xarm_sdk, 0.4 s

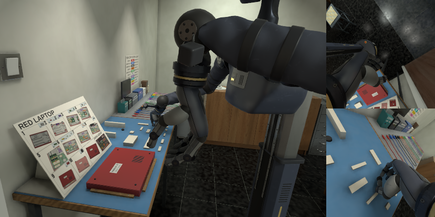R 403 -520 22, 0 0 -100, 28 -96 0, 5, tips 18 32 107, 18 60 108, 6 44 65, -10 41 58, -21 40 53. L 443 380 331, 62 -16 -77, 74 -21 64, 31, tips 15 -24 124, 21 -70 125, 4 -69 125, -12 -69 122, -28 -72 110. Base. Camera 484 724 522, -11 -95 -29, -99 10 4
right.set_servo_cartesian([403.0, -519.8, 22.1, 179.9, 0.2, 16.0])
right.set_gripper_position(42)
right.move_thumb(17.8, 32.0, 106.8)
right.move_index(18.0, 59.6, 108.3)
right.move_middle(6.4, 43.7, 64.8)
right.move_ring(-9.6, 41.1, 58.0)
right.move_little(-21.2, 40.3, 52.7)
left.set_servo_cartesian([443.4, 379.8, 331.3, 140.0, -0.5, 74.8])
left.set_gripper_position(270)
left.move_thumb(14.7, -23.8, 124.1)
left.move_index(21.2, -69.5, 125.3)
left.move_middle(4.3, -69.1, 125.1)
left.move_ring(-12.1, -69.4, 121.9)
left.move_little(-27.8, -71.8, 109.6)
base.move(0.0, 0.0, 0.0)

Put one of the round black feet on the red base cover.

right.set_servo_cartesian([439.3, -446.9, 49.6, 179.8, 0.1, 23.9])
right.set_gripper_position(0)
right.move_thumb(18.0, 37.9, 103.6)
right.move_index(19.2, 51.7, 104.4)
right.move_middle(6.4, 44.6, 63.3)
right.move_ring(-10.1, 42.4, 55.9)
right.move_little(-21.2, 41.6, 50.7)
left.set_servo_cartesian([443.6, 380.2, 331.1, 140.0, -0.5, 74.8])
left.set_gripper_position(272)
left.move_thumb(14.6, -23.7, 124.2)
left.move_index(21.3, -69.6, 125.3)
left.move_middle(4.3, -69.0, 125.2)
left.move_ring(-12.7, -68.8, 121.7)
left.move_little(-28.1, -71.4, 108.9)
